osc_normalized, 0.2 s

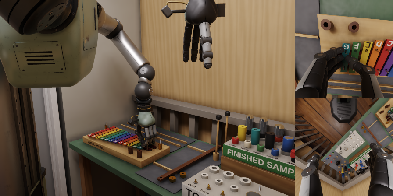R 410 -33 466, 0 0 -100, 0 100 0, 126, tips 0 -75 145, 23 74 147, 0 74 147, -23 74 147. L 274 400 62, 0 0 -100, -70 71 0, 3, tips 0 13 145, 23 -8 146, 0 -8 147, -23 -8 146. Base. Camera 251 -706 531, 3 97 -24, 100 -4 -3

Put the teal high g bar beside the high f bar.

[0.000, 0.000, 0.000, 0.000, 0.000, 0.000, -1.00, 0.000, 0.000, 0.000, 0.000, 0.000, 0.000, 0.000, 0.000, 0.000, 0.000, 0.000, 0.000, 0.002, 0.001, -0.010, 0.000, 0.000, 0.000, 1.00, 0.000, 0.000, 0.000, 0.000, 0.000, 0.000, 0.000, 0.000, 0.000, 0.000, 0.000, 0.000, 0.000, 0.000, 0.000]
